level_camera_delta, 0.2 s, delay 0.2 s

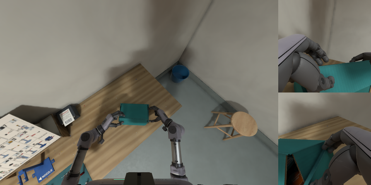R 86 774 114, -75 66 5, -1 -8 100, 76, tips 15 1 125, 25 91 126, 5 93 125, -11 40 66, -27 38 60. L -117 718 75, 83 54 15, -14 46 -88, 35, tips 16 -26 123, 23 -75 125, 5 -77 124, -11 -40 63, -27 -37 57. Base. Head 0 69. Camera 851, 0 93 36, 100 0 0

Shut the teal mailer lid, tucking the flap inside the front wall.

R500506499497500499501t499501499i500503499m500500500r500500500l500500500 L500496508509501500511t498510501i500499500m500501501r500500503l500500503 B500500500 E500500
